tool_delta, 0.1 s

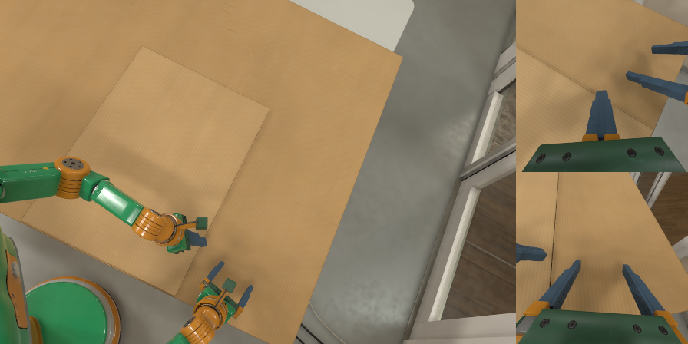R 150 1140 160, 41 71 57, 79 3 -61, 80. L 66 1130 244, 52 85 4, 19 -7 -98, 0. Camera 2048, 17 92 36, 98 -18 0

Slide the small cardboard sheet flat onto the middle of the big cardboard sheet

R498510518492498503500 L497516523505500506500
